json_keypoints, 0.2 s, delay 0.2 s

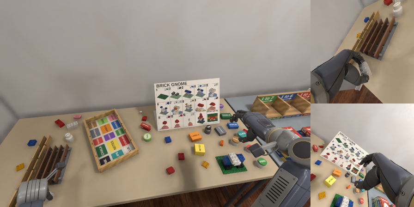R 435 -381 313, 44 -1 -90, 90 -1 44, 59, tips 15 10 124, 24 83 125, 7 84 125, -10 40 66, -21 39 60. L 419 412 54, 0 0 -100, -57 -82 0, 42, tips 15 -17 124, 23 -74 125, 6 -74 125, -10 -42 56, -22 -41 51. Base. Camera 116 -12 760, 75 -12 -65, -15 -99 0
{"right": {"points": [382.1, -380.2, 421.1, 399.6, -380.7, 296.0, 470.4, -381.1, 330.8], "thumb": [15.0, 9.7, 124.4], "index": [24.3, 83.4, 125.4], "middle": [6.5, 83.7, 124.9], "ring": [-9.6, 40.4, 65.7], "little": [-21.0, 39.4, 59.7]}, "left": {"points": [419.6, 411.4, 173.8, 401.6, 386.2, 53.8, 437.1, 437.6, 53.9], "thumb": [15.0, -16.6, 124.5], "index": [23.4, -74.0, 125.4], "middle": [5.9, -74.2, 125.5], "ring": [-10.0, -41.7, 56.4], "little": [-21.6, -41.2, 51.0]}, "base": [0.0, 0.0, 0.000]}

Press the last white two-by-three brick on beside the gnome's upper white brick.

{"right": {"points": [382.2, -381.8, 420.7, 399.9, -382.1, 295.6, 470.3, -382.6, 330.3], "thumb": [15.1, 9.1, 124.4], "index": [24.3, 83.2, 125.3], "middle": [6.5, 84.5, 124.9], "ring": [-9.6, 41.1, 65.6], "little": [-20.8, 39.4, 59.7]}, "left": {"points": [427.1, 317.3, 205.3, 410.2, 301.0, 85.3, 443.4, 335.0, 85.4], "thumb": [16.1, -35.0, 121.4], "index": [22.6, -64.9, 123.9], "middle": [5.6, -65.1, 123.2], "ring": [-10.1, -41.7, 56.2], "little": [-21.0, -40.6, 51.5]}, "base": [0.2, 0.1, 0.000]}
